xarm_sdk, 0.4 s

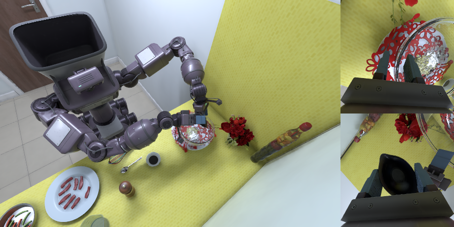R 731 372 261, 46 87 -16, -52 12 -85, 68. L 678 486 142, 44 7 -89, 43 -89 14, 33. Camera 956 -7 893, -44 37 -82, 58 81 5
right.set_servo_cartesian([730.5, 372.5, 260.7, -100.6, 30.6, -33.1])
right.set_gripper_position(618)
left.set_servo_cartesian([678.0, 486.4, 141.9, 170.8, -25.1, 29.7])
left.set_gripper_position(298)

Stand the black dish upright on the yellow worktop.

right.set_servo_cartesian([740.8, 325.1, 257.4, -115.6, 3.5, -39.5])
right.set_gripper_position(565)
left.set_servo_cartesian([678.2, 486.2, 142.0, 170.8, -25.1, 29.6])
left.set_gripper_position(370)
